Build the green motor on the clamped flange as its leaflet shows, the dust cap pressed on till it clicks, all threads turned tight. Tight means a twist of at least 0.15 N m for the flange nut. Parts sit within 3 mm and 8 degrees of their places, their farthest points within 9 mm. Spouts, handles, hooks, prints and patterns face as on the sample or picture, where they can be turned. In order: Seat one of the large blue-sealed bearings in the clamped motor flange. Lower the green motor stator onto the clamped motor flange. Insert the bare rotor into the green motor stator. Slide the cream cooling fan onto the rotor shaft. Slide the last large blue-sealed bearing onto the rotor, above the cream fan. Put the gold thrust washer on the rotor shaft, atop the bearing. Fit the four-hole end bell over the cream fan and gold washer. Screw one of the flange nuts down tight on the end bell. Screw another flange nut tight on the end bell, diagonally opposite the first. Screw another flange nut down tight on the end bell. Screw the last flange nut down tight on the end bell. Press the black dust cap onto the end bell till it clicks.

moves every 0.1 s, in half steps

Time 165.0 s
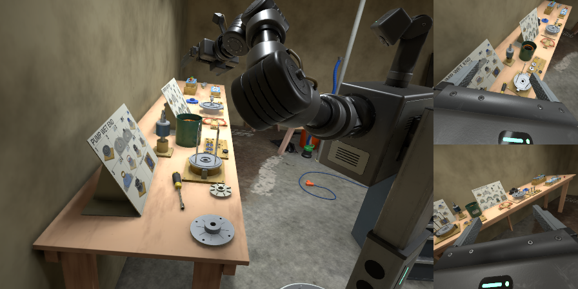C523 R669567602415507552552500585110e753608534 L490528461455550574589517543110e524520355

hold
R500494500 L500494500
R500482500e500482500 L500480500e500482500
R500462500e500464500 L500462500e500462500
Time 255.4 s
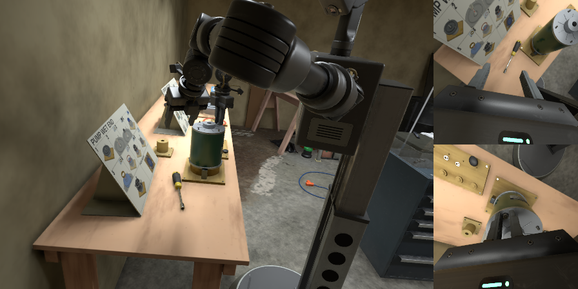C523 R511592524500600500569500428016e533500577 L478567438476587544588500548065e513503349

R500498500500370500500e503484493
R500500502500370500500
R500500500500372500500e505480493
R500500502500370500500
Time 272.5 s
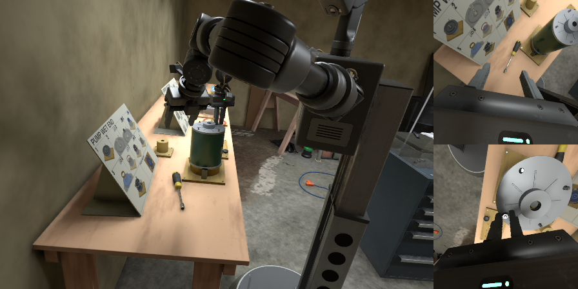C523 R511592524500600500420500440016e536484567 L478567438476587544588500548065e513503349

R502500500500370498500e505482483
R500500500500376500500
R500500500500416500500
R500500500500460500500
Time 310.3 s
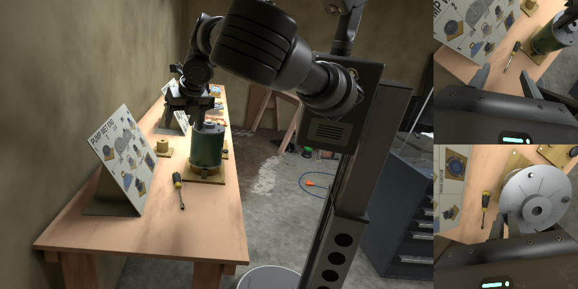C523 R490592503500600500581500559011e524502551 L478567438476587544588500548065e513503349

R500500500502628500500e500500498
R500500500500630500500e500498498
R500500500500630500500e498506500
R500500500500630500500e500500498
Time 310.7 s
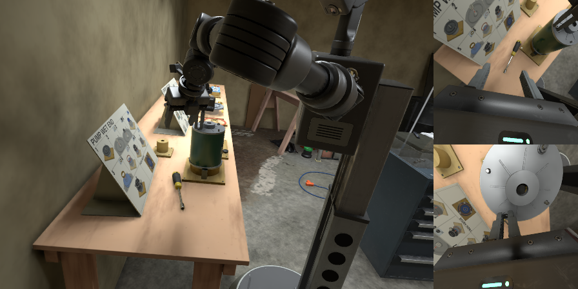C523 R490592503500600500600500490011e524502551 L478567438476587544588500548065e513502349

R500500500500630500500e500502500
R500500500500630500500e502494498
R500500500500630500500
R500500500500628500500e495518503
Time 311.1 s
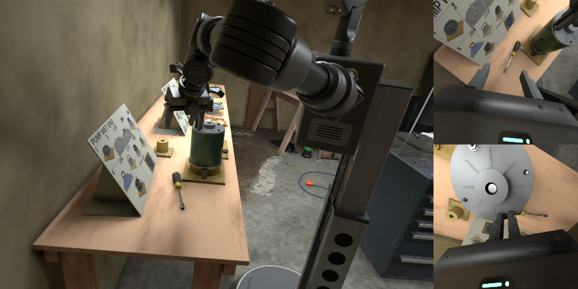C523 R490592503500600500559500419011e524502551 L478567438476587544588500548065e513503349

R500500500500604500500
R500500500500562500500
hold
hold
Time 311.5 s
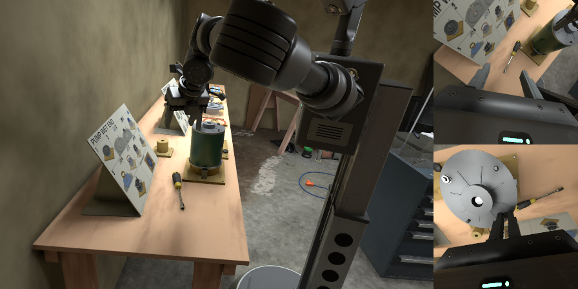C523 R490592503500600500506500400011e524505552 L478567438476587544588500548065e513502349

hold
R500500500500500500510
R500500500500500500506
hold
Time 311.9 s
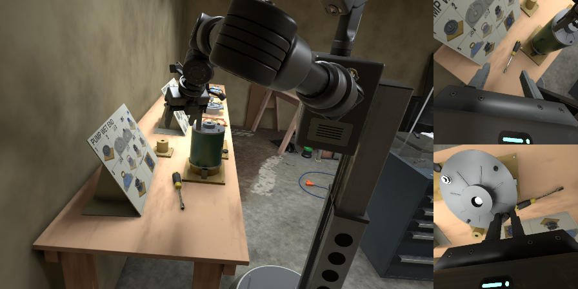C523 R490592503500600500505500400021e524505552 L478567438476587544588500548065e513503349

hold
R502500500500474500500
R502500500500430500500e505480493
R500500500500392500500
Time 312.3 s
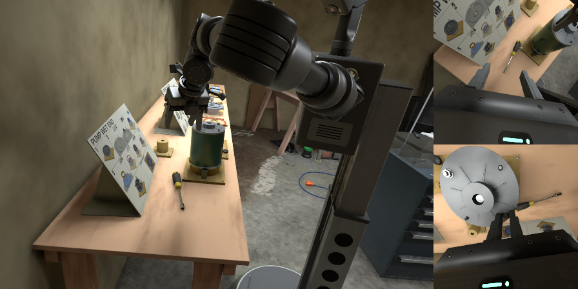C523 R490592503500600500522500402017e524504551 L478567438476587544588500548065e513503349

R500498500500374500500
R500498500500370500500e508470488
R502500500500370500500
R500500502500370500500
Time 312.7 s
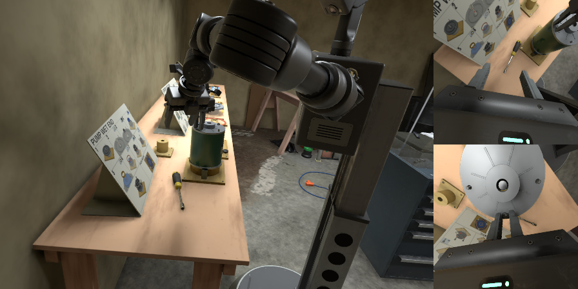C523 R490592503500600500586500450017e525499549 L478567438476587544588500548065e513502349

R502500500500370500500e511468483
R500498500500370500500
R500500500500370500500
R500498500500370500500e510470481
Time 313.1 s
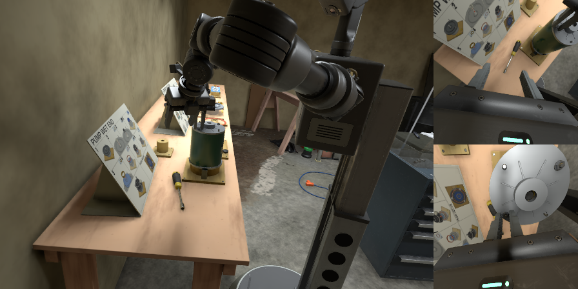C523 R490592503500600500595500531017e527493546 L478567438476587544588500548065e513503349

R500500500500370500500
R500500500500372500500e506486491
R500500502500372500500e500500502
R500500502500372498500e499504504
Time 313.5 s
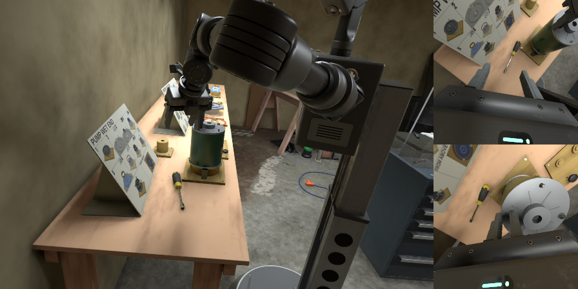C523 R490592503500600500541500591017e528490543 L478567438476587544588500548065e513503349

R500500502500370498500e500498500
R500500500500370500500e500500500
R500498500498370500500
R502500500498372500500e500500502
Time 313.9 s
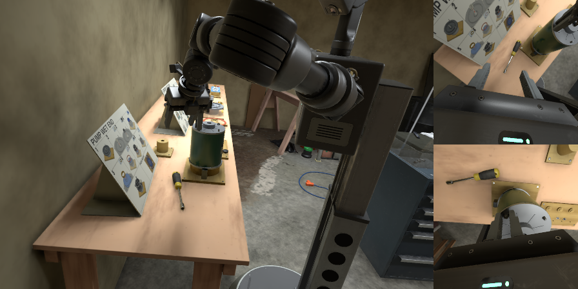C523 R490592503500600500459500591017e528490543 L478567438476587544588500548065e513503349

R502500500500370500500e499504504
R500500500500370500500
R498500502500370500500e500500500
R500500500500370500500e500500502
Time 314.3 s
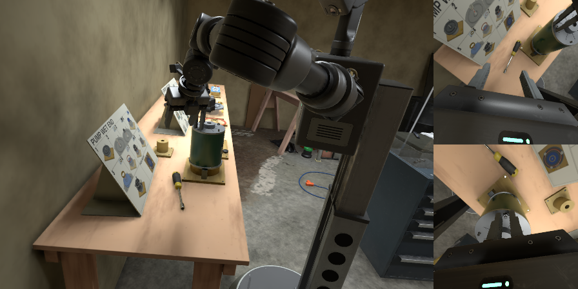C523 R490592503500600500409500541017e528490543 L478567438476587544588500548065e513503349

R502500500500370500500e498502502
R502500500500372500500e500500500
R500498500500370500500
R500500500500370500500
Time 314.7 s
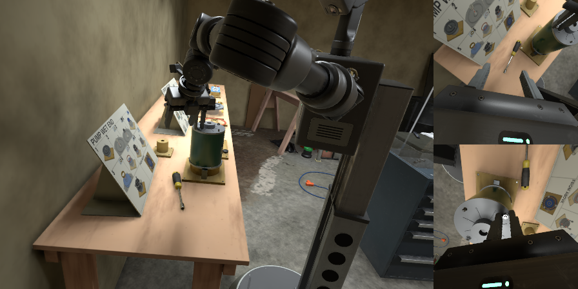C523 R490592503500600500413500451017e528490543 L478567438476587544588500548065e513503349

R500498500500370500500
R500500500500394500500
R500498500500440498500
hold
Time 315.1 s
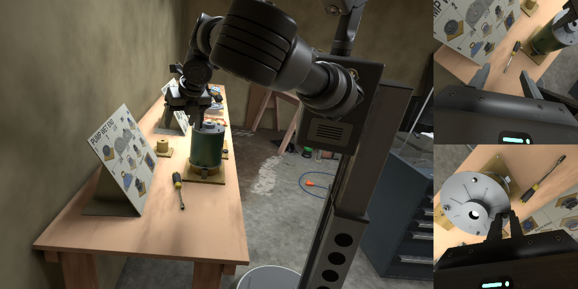C523 R490592503500600500463500407017e530486539 L478567438476587544588500548065e513503349

R500500502500498500500
R500500502500500500491
hold
hold
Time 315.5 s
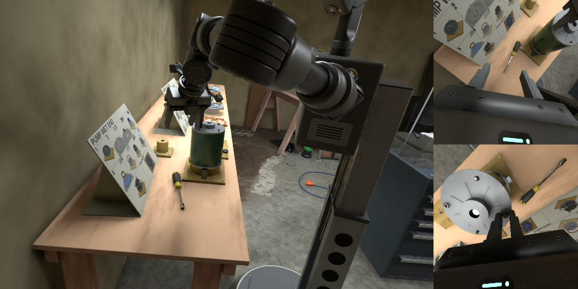C523 R490592503500600500464500407016e530486539 L478567438476587544588500548065e513503349

hold
hold
hold
R500500498500524500497
R500500498500570500497
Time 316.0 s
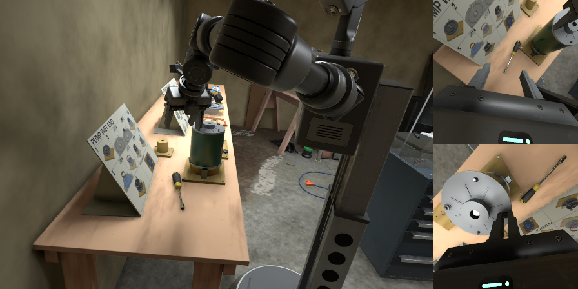C523 R490592503500600500456501410010e530486539 L478567438476587544588500548065e513503349

R500500498500608500497
R500500498500626502497
R500500498500632502497
R500502498500632500497
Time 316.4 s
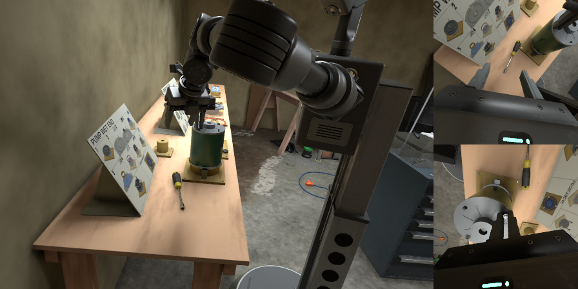C523 R490592503500600501405500468010e528491543 L478567438476587544588500548065e513503349

R500502498498632500500
R500502498498630500500
R500502498500632500500
R500502500500632500500
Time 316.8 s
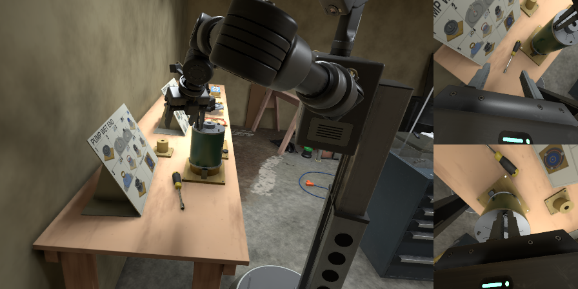C523 R490592503500600500413500549009e526497548 L478567438476587544588500548065e513503349

R500502498500632500500
R500502498500630500500
R500502498500630500500e496518509
R500502498500630500500e499508504
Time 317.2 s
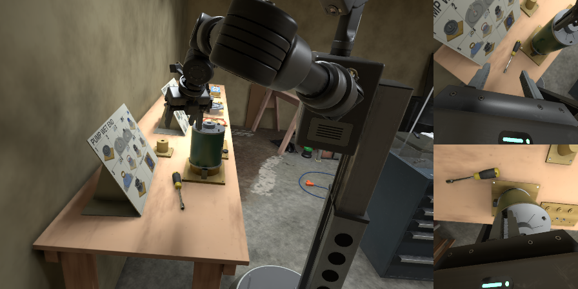C523 R490592503500600500468500595009e524502550 L478567438476587544588500548065e513503349

R500502498500632500500e500500502
R500502498500632500500e498506502
R500502498500630500500e498504502
R500502498500630500500e498506502
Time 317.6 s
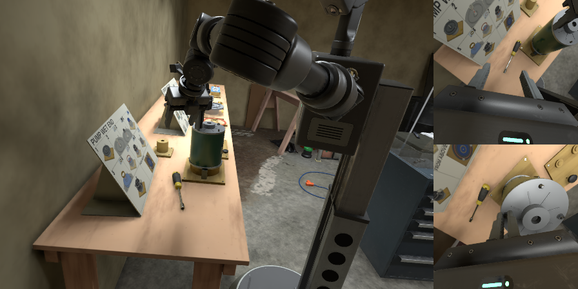C523 R490592503500600500558500582009e524502550 L478567438476587544588500548065e513503349

R500502498500630500500e500500500
R500502498500632500500e500502500
R500502498500630500500e500500500
R500502498500630500500e498506502
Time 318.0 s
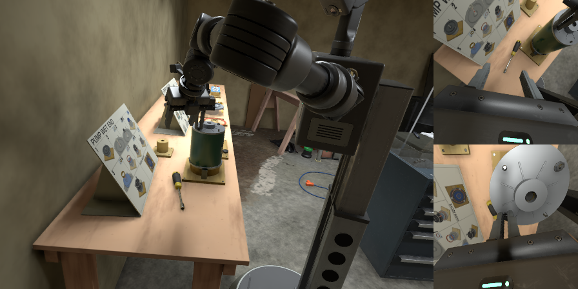C523 R490592503500600500599500511009e524503551 L478567438476587544588500548065e513503349

R500502498500630500500e500498500
R500502498500630500500e500500500
R500502498500630500500e502496498
R500502498500630500500
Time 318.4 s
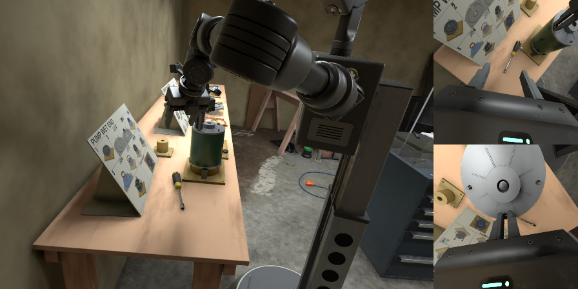C523 R490592503500600500575500434009e524502550 L478567438476587544588500548065e513503349

R500502498500630500500e500502500
R500502498500632500500e498506502
R500502498500606500500
R500502498500562500500
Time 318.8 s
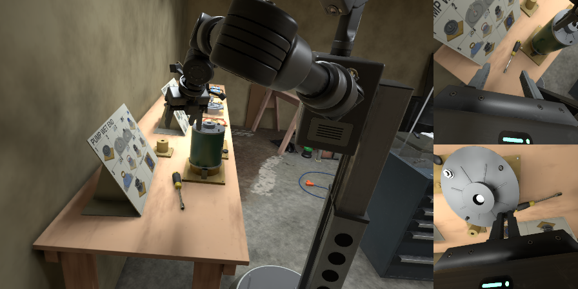C523 R490592503500600500509501400009e524503551 L478567438476587544588500548065e513503349

hold
hold
hold
R500500498498498500507
hold
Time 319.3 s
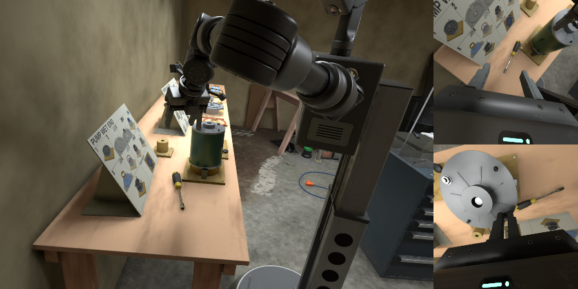C523 R490592503500600500505500400009e524504551 L478567438476587544588500548065e513503349

hold
R500500500500500500500
R500500502500476500500
R500500502500432500500
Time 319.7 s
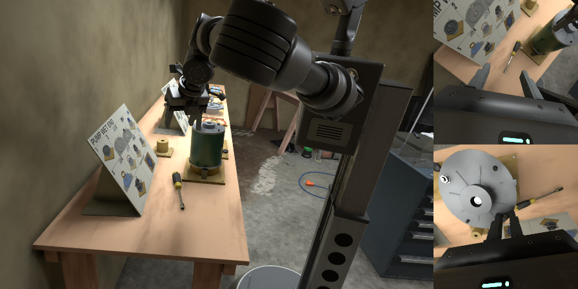C523 R490592503500600500509500400016e524504551 L478567438476587544588500548065e513503349

R500500502500394500500e506474491
R500500500500376500500
R502500500500374500500
R502500500500374500500e509468486
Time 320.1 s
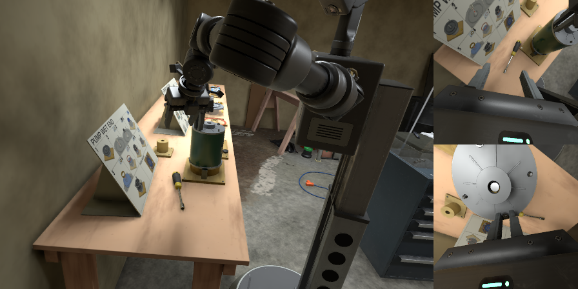C523 R490593503500600500566500425016e525500549 L478567438476587544588500548065e513502349

R500498502500374500500
R500498502500372500500
R500500500500372500500e510470481
R500500500500374500500
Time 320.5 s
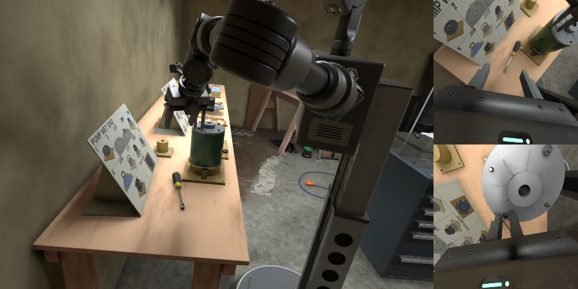C523 R490592503500600500600500507016e527494546 L478567438476587544588500548065e513502349

R500500500500374500500
R500500500498374500500e506484491
R500498500498372500500e502496500
R500498500498372500500
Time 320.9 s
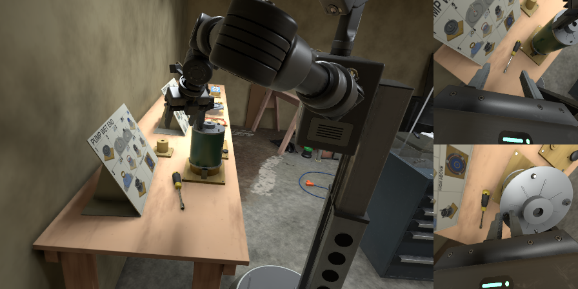C523 R490592503500600500563500577016e528490543 L478567438476587544588500548065e513502349

R500500502500372500500e500502502
R500500502500374500500e500502500
R502500500500374500500e498504502
R500500500500374500500e500500502
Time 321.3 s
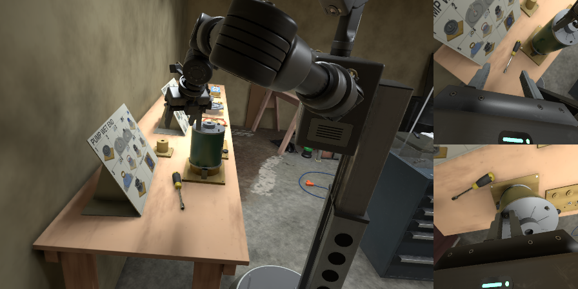C523 R490592503500600500487500599016e528490543 L478567438476587544588500548065e513503349

R500500500500374500500
R500500500500372500500e500500500
R500498500498372500500e500498502
R502500500498372500500e499502504
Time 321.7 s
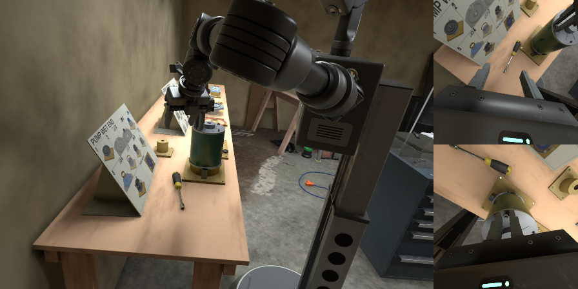C523 R490592503500600500418500558016e528490543 L478567438476587544588500548065e513503349

R500500502500374500500e500500502
R500500502500374500500
R500500500500374500500e500500500
R500500500500374500500e497506505
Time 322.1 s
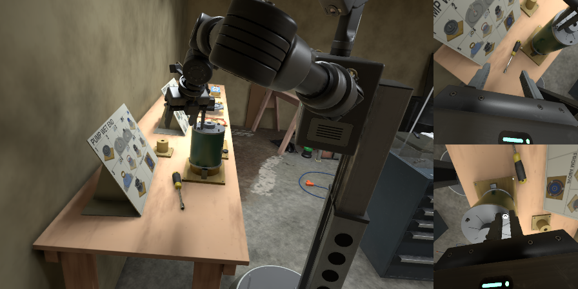C523 R490592503500600500402500480016e528489543 L478567438476587544588500548065e513503349

R502500498500374500500
R500500502500372500500
R500500500500398500500
R500498500500440500500
